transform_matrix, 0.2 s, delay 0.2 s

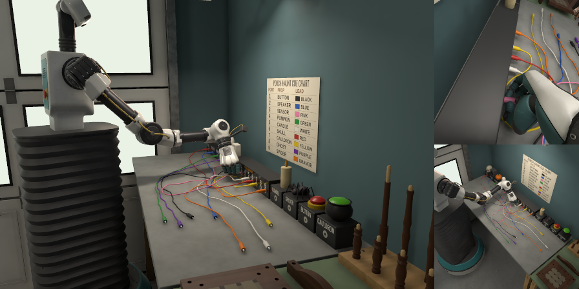R 567 -404 12, 32 0 -95, -48 -87 -16, 0, tips 11 39 103, 19 57 108, 7 45 63, -10 43 56, -22 42 51. Base. Camera -270 -1491 419, 55 82 -19, 83 -56 -2
matrix: 0.818 -0.475 0.325 0.567 -0.502 -0.865 -0.004 -0.404 0.283 -0.160 -0.946 0.012; gripper: 0.000; thumb: 0.011 0.039 0.103; index: 0.019 0.057 0.108; middle: 0.007 0.045 0.063; ring: -0.010 0.043 0.056; little: -0.022 0.042 0.051
base: 0.000 0.000 0.000

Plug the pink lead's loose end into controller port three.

matrix: 0.853 -0.416 0.315 0.570 -0.445 -0.895 0.022 -0.404 0.273 -0.159 -0.949 0.015; thumb: 0.011 0.039 0.104; index: 0.019 0.056 0.108
